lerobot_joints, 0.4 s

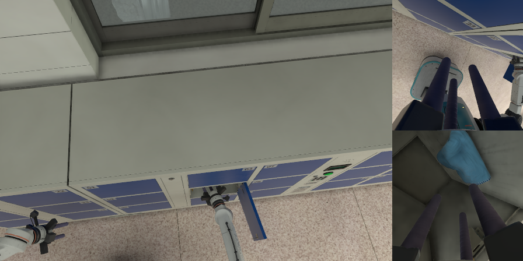R joints 87 81 71 96 -23 -9 14, 719 -442 469, 83 37 -41, -32 -28 -91, 65. L joints 160 68 62 131 -21 -101 -43, 401 196 760, 24 -24 -94, 66 -66 34, 44. Torso joints 269. Camera 343 -408 2153, 37 3 -93, 6 -100 0
{"right_j1.pos": 87.3, "right_j2.pos": 81.1, "right_j3.pos": 71.3, "right_j4.pos": 96.5, "right_j5.pos": -22.8, "right_j6.pos": -9.3, "right_j7.pos": 14.1, "right_grip.pos": 56, "left_j1.pos": 160.4, "left_j2.pos": 67.9, "left_j3.pos": 61.5, "left_j4.pos": 130.8, "left_j5.pos": -21.2, "left_j6.pos": -101.2, "left_j7.pos": -42.5, "left_grip.pos": 38, "t1.pos": 269.5}

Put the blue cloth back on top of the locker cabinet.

{"right_j1.pos": 100.5, "right_j2.pos": 75.2, "right_j3.pos": 56.8, "right_j4.pos": 92.1, "right_j5.pos": -46.9, "right_j6.pos": -8.1, "right_j7.pos": 47.3, "right_grip.pos": 54, "left_j1.pos": 160.2, "left_j2.pos": 68.2, "left_j3.pos": 61.4, "left_j4.pos": 131.2, "left_j5.pos": -21.7, "left_j6.pos": -100.9, "left_j7.pos": -42.6, "left_grip.pos": 38, "t1.pos": 272.9}
